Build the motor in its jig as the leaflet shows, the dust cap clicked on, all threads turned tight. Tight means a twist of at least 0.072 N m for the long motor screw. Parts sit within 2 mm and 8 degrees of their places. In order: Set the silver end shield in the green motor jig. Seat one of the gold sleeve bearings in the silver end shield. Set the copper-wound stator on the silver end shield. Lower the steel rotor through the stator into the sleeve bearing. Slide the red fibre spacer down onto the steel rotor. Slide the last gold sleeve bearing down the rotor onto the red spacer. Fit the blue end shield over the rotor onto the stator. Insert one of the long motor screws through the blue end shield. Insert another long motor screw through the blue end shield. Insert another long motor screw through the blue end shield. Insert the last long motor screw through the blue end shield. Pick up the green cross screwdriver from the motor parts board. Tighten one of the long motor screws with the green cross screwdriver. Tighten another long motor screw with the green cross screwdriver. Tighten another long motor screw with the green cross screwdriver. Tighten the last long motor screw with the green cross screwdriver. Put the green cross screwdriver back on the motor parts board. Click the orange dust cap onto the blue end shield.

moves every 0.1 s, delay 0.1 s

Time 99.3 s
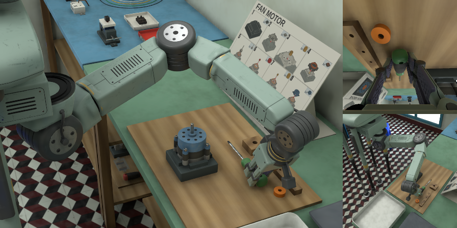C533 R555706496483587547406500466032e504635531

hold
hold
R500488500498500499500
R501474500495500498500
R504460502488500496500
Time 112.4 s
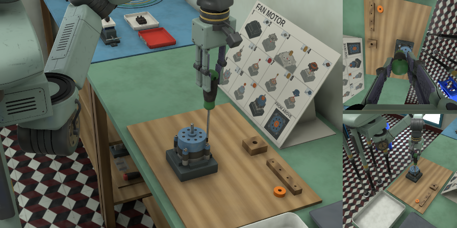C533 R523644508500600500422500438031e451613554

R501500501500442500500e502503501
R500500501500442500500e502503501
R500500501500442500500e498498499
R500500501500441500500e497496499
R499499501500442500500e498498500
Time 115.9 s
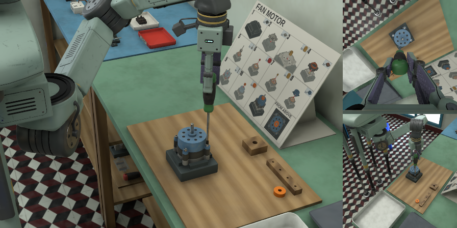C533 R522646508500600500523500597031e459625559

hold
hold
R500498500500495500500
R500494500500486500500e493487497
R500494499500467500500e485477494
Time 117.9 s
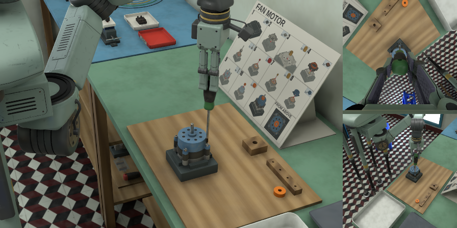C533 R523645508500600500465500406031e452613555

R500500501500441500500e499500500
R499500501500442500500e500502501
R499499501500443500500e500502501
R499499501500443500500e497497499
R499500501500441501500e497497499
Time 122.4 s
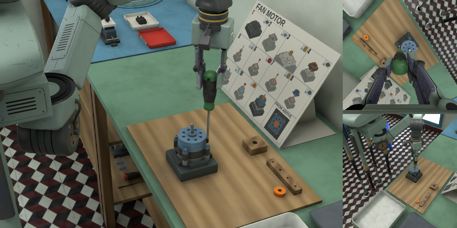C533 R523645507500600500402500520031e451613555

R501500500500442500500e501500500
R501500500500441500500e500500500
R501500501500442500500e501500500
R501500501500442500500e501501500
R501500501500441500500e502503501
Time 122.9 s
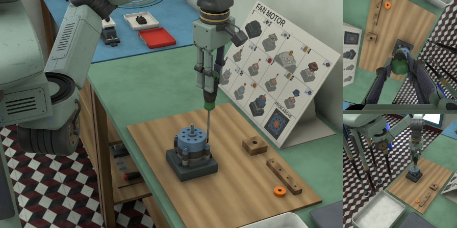C533 R523645508500600500436500423031e452613554

R500500501500441500500e499500500
R500499502500443500500e498497499
R499499502500441501500e498499500
R500500501500441500500e499500500
R500500501500442500500e500502501
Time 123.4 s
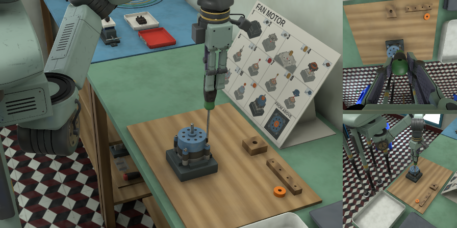C533 R523645508500600500540500408031e451613554

R499500501500442500500e500503502
R498500500500442500500e498499500
R498501500500446501500e495495498
R499504500500467501500
R500506500500491500500
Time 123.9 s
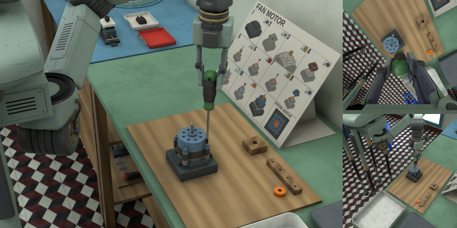C533 R523645509500600500599500486031e450612554

R501505500500523499500
R501502500499547500500
R502502500499558500500
R501502499500560500500e517523507
R501502499500560500500e509511503
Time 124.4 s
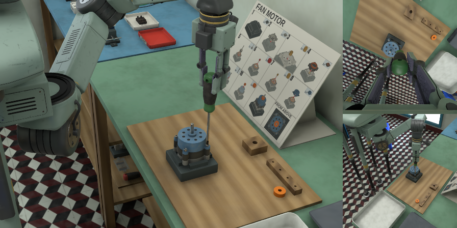C533 R523646509500600500571500429031e455620557

R501502499500559500500e502502501
R500502499499559500500e499499500
R500502499500561500500e500500500
R500502498500561500500e501501500
R500502499500560500500e500500500
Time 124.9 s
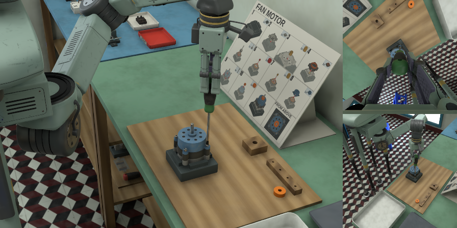C533 R523646508501600500469500405031e458622558

R499502499500561500500e500501500
R499502499500561500500e500502501
R499502500500559500500e499500500
R499502500500561500500e497499500
R499502500500560500500e501503501
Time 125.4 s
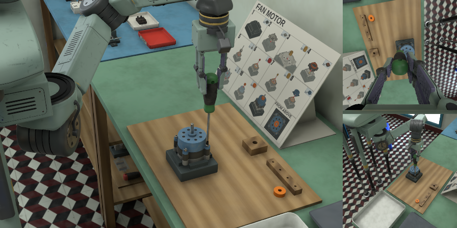C533 R523646507500600500401500486031e458622558

R499502500500561500500e502503501
R499502501500560500500e499501501
R499502501500560500500e496499501
R499502501500561500500e499502501
R499502501500561500500e500503501
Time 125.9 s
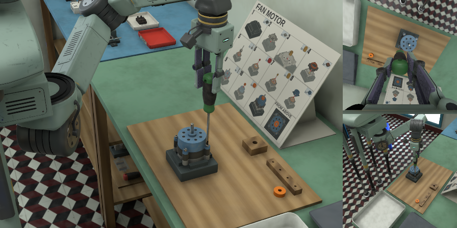C533 R522646508500600500444500583031e457623558

R500502501500560500500e501504502
R500502501500557500500
R500502501500536500500
R500502501500513500500
hold
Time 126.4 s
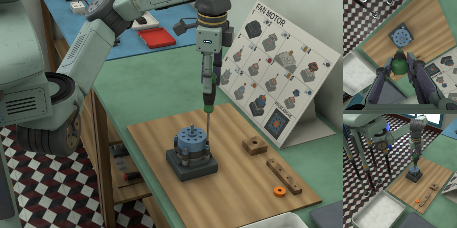C533 R522646508500600500527500596031e460627559

hold
R501497500500494500500e496493498
R501494500500486501500
R500494499500468500500
R500497498500451499500e479473493
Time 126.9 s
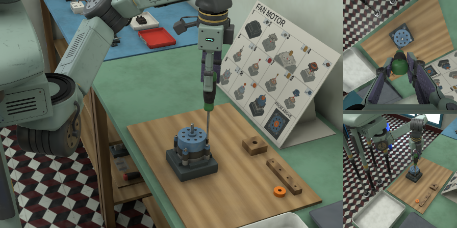C533 R522645508500600500512500599031e459625558

R500499499500444500500
R500500499500442500500e485480492
R501500499500441500500e492489495
R501500499500441500500e497495498
R501499500499442500500e500498499
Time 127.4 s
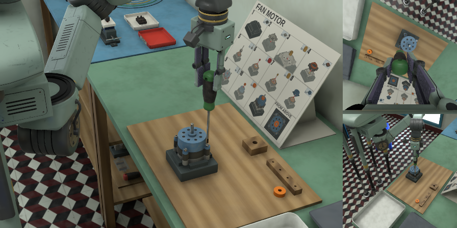C533 R522645507500600500419500559031e451613554

R501500500500442500500e501500500
R502500500500442500500e502501500
R502500500500442500500e503502501
R501500500500441500500e503503501
R501500501500442500500e502502501
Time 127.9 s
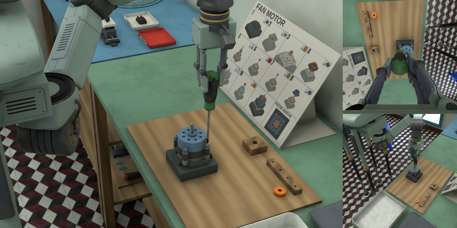C533 R523645507500600500410500457031e452613554

R501500501500441500500e501501500
R500499501500442500500e498497499
R500500501500441500500e498498499
R500500501500441500500e500500500
R500500501500442501500e501502501
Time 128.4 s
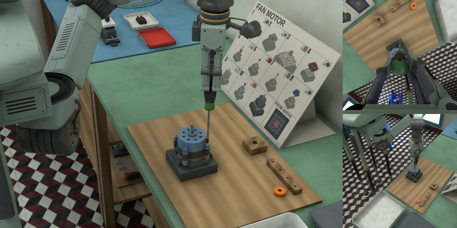C533 R523645508500600500498500400031e451613554

R500499501500442501500e501502501
R499500501500441500500e500502501
R499500501500441500500e496498499
R499500501500442500500e496497499
R499500501500445500500e500502501
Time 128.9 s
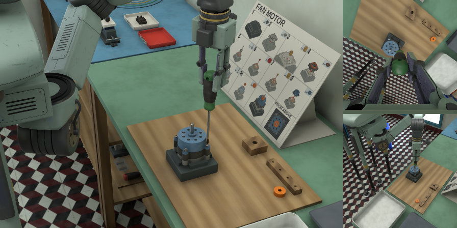C533 R523645509500600500588500452031e451613555

R499503500500467500500e502506504
R499507500500491501500
R500506500500523501500
R501502499500547500500e514519507
R502502499499557500500
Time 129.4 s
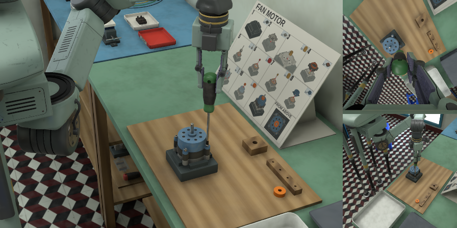C533 R523646509500600500594500467031e453617556

R501502499499561500500e511515504
R501502499499560500500e503505501
R500502499499560500500e500500500
R500502499499560500500e500499500
R500502499499561500500e502503501
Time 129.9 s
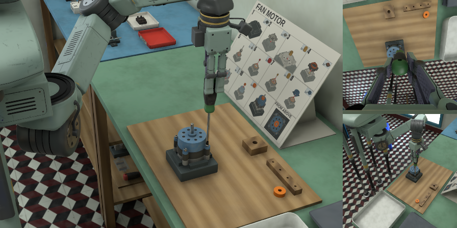C533 R523646508500600500513500401031e457622558

R500502498500561500500e502502500
R500502498500561500500e500499499
R499502499499561500500e500502501
R499502499499560500500e501503501
R499502499500561500500e500502501
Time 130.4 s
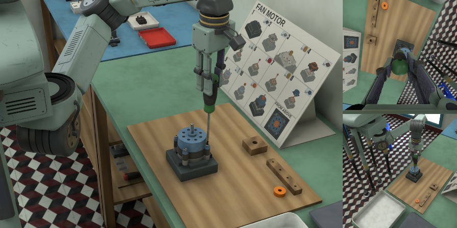C533 R523647507500600500424500435031e458622558

R499502500500560500500e499501501
R498502500499562500500e499502501
R498502501499561500500e498501501
R499502500500562500500e498499500
R499502501500561500500e501503501
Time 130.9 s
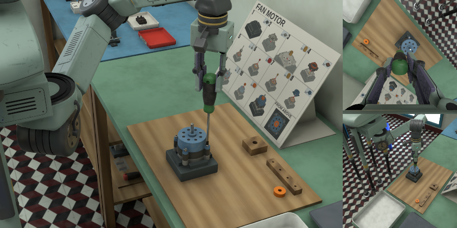C533 R522647507500600500414501551031e457623558

R499502501500560500500e501504501
R500502501500560500500e499501501
R500502501500562500500e500501501
R500502501500556500500e502505502
R500502501500535500500
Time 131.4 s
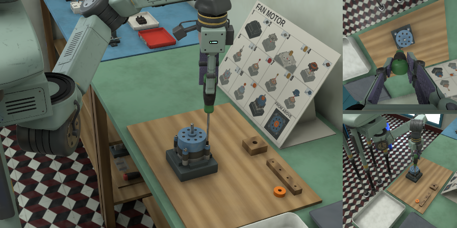C533 R522647508500600500507500600031e457623559

R500502501500514500500
hold
hold
R500497500500495501500
R501494500500486501500
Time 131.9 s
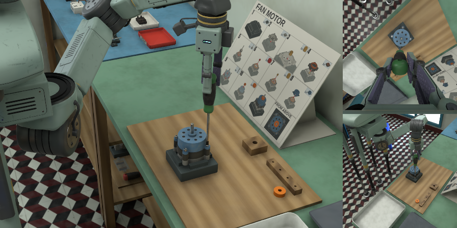C533 R522647508500600500527500596031e459625559

R500495499500468500500e486478493
R500497498500451500500e478470491
R500499499500444500500e482476491
R501500499500441500500e491488495
R501500499500441500500e497496498
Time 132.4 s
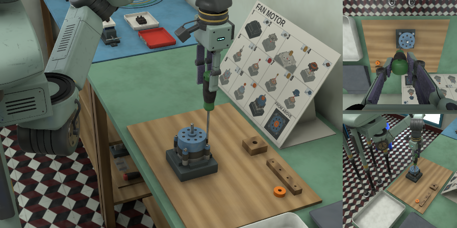C533 R522645508500600500452500588031e452614555

R501499499500442500500e500498499
R501500500500442500500e500499500
R501500500500441500500e501500500
R501500500500442500500e501501500
R501499500500442500500e501500499
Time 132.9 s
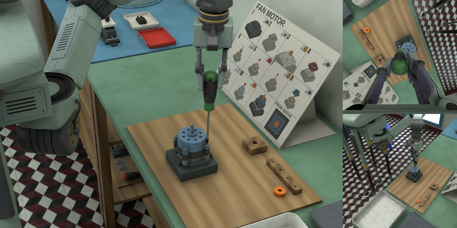C533 R523645507500600500400500499031e451613555

R502499500500441500500e501499499
R501500501500442500500e502500500
R501500501500441500500e502502501
R501500501500441500500e502503501
R500500501500441501500e500499499
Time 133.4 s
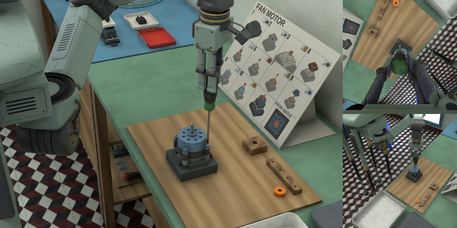C533 R524645508500600500455500411031e452613555

R500500501500441501500e498497499
R500500502500441500500e498499500
R499500502500442500500e499501501
R499500501500442500500e500502501
R499499500500442500500e499499500
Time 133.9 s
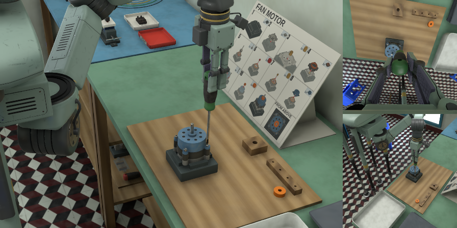C533 R523645508500600500559500419031e451613555

R499499500500442501500e498499500
R499500501500446501500e497497499
R499504501500466500500
R499507500500492500500
R500505500500520500500
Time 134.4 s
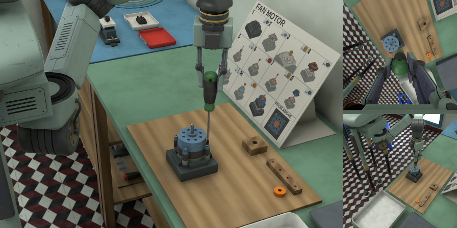C533 R523646509500600500599500490031e450612554

R501503499500542500500
R502502499499552500500e517523508
R502502499499553500500
R501502499499553500500e511515504
R501502499499555500500e503505502
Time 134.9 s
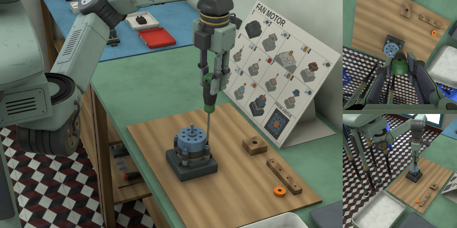C533 R523647508500600500562500422031e457621558

R500502499499554500500e501502501
R500502499499554500500e501502501
R500502498499554500500e499500500
R500502498499554500500e502503501
R499502498499555500500e503505501
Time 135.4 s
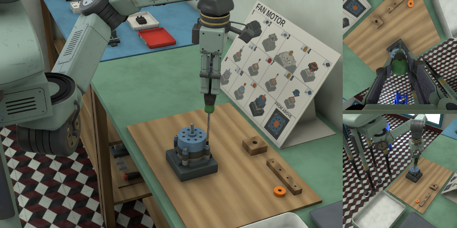C533 R523647508500600500469500405031e457622558

R499502499499555500500e501503501
R499501499499555500500e499500500
R499502499500553500500e501503501
R499502499500534500500
hold
